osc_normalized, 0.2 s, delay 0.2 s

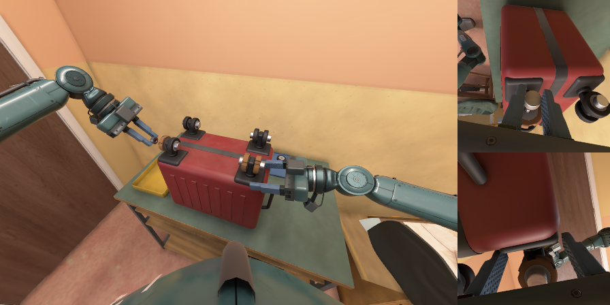R 396 -68 272, 29 93 -25, -96 29 -1, 73. L 501 264 310, 8 -57 -82, 91 -29 29, 21. Base. Head 2 41. Camera 113 2 591, 76 3 -65, 3 -100 0

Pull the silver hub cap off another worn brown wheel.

[0.000, 0.000, 0.000, 0.000, 0.000, 0.000, -0.63, 0.000, 0.000, 0.000, 0.000, 0.000, 0.000, 0.99, 0.000, 0.000, 0.000, 0.000, 0.000]
